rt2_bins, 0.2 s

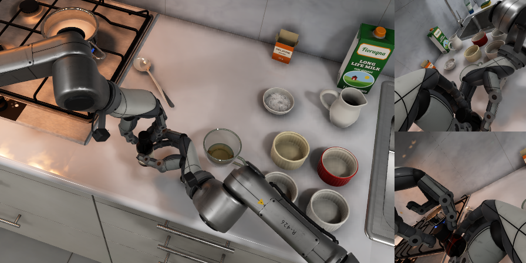R 614 53 1006, 0 95 -31, 100 0 0, 31, tips 15 27 134, 25 73 135, 6 74 135, -11 72 131. L 612 59 1055, 0 0 -100, -72 69 0, 24, tips 15 -31 134, 25 -71 135, 7 -70 135, -10 -43 71. Camera 120 -169 1867, 55 13 -82, 31 -95 6

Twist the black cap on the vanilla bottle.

0 128 128 128 128 128 128 215 127 128 127 128 128 128 128 128 128 128 128 128 128 128 128 128 128 128 203 128 128 128 128 131 128 128 130 128 128 128 128
